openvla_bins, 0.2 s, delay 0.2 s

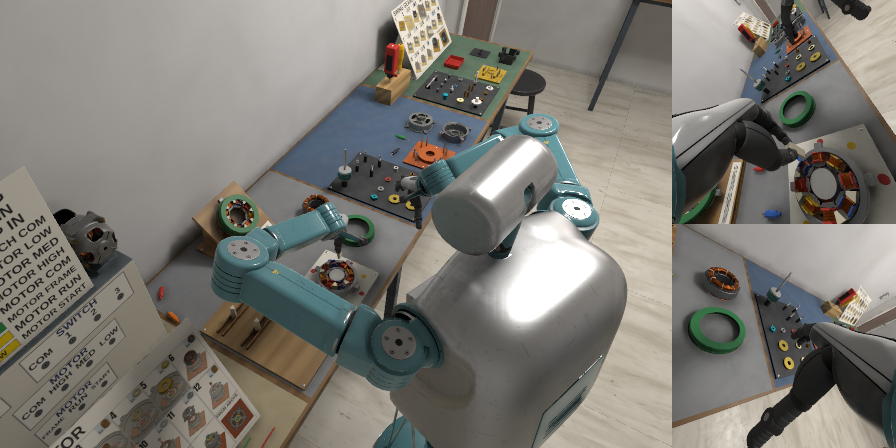R 202 -42 1356, 0 70 71, -25 -69 68, 96, tips 15 -32 111, 21 125 112, 4 125 112. L 8 59 1290, 0 70 71, -13 71 -69, 0, tips 15 -36 124, 16 -57 125, 7 -44 63. Base. Camera 1062, 0 -70 -71

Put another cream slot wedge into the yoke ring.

128 128 128 128 128 128 255 128 128 128 128 128 128 128 128 128 128 133 132 131 130 129 0 128 128 128 128 128 128 128 128 128 128 128 128
